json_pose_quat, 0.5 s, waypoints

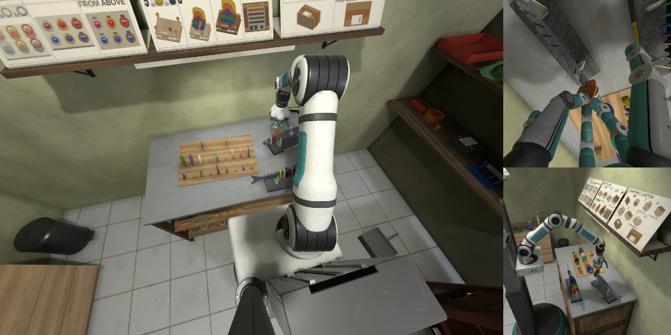R 632 -139 199, -6 -1 -100, -21 98 1, 2, tips 0 -8 146, 90 -29 145, 6 7 147, -6 7 148, -89 -29 145. Base. Head -14 59. Camera 9 170 897, 50 -12 -86, -24 -97 0
{"arm": {"position": [0.632, -0.139, 0.199], "rotation": [0.028, 0.108, -0.994, 0.000], "gripper": 0.002, "thumb": [0.000, -0.008, 0.146], "index": [0.090, -0.029, 0.145], "middle": [0.006, 0.007, 0.147], "ring": [-0.006, 0.007, 0.148], "little": [-0.089, -0.029, 0.145]}, "base": [0.000, 0.000, 0.000], "head": [-0.243, 1.032]}

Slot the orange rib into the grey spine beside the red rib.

{"arm": {"position": [0.632, -0.139, 0.176], "rotation": [0.024, 0.107, -0.994, -0.001], "gripper": 0.000, "thumb": [0.000, -0.002, 0.144], "index": [0.089, -0.029, 0.145], "middle": [0.000, 0.001, 0.142], "ring": [-0.001, 0.001, 0.144]}, "head": [-0.240, 1.021]}
